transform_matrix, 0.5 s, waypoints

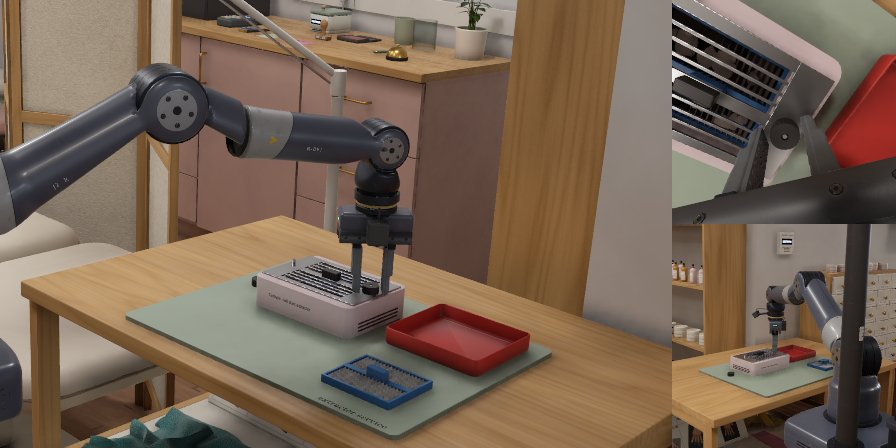R 690 -204 78, 1 0 -100, 80 -60 0, 34. Camera -476 -1352 688, 65 69 -30, 74 -67 6
matrix: 0.600 0.800 0.006 0.690 0.800 -0.600 0.002 -0.204 0.005 0.003 -1.000 0.078; gripper: 0.034

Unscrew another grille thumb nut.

matrix: 0.981 -0.193 0.005 0.689 -0.193 -0.981 0.000 -0.205 0.005 -0.001 -1.000 0.078
